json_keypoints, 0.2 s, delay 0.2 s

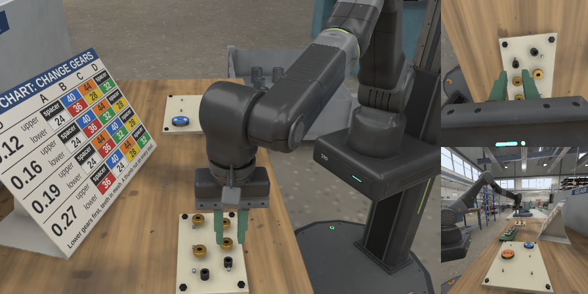R 676 220 85, 0 0 -100, 89 -45 0, 24. Camera 924 622 529, -43 -75 -50, -87 49 0
{"arm": {"points": [676.3, 219.7, 204.9, 656.3, 229.8, 84.9, 696.0, 210.0, 84.9]}}

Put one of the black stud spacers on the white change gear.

{"arm": {"points": [677.0, 217.6, 183.6, 657.0, 227.7, 63.6, 696.8, 207.9, 63.5]}}
